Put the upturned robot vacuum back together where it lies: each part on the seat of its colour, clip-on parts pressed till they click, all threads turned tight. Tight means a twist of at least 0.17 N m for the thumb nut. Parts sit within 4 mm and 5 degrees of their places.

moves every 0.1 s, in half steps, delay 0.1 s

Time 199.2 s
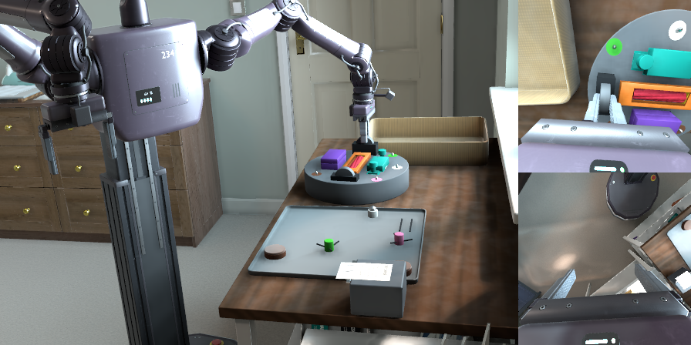C519 R405598561500600500581500559110e340516599 L573667784500600500462500408017e512554765

L498518498
L498518500
L496518501
L496518501
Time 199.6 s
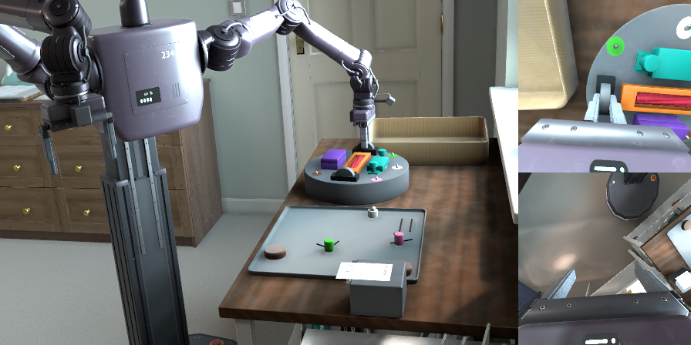C519 R405598561500600500581500559110e340516599 L573672784500600499462499408017e513556764

L498526500
L498536500
L500538500
hold
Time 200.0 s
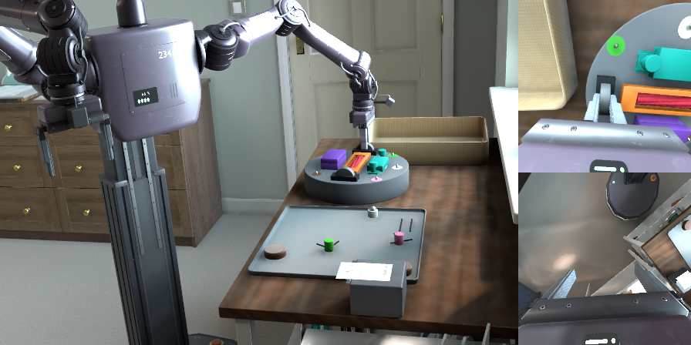C519 R403598560500600500581500559110e340516599 L573673784501600499462500407017e515558763

L498524500
L498512500e495504505
L498502500
L498494500
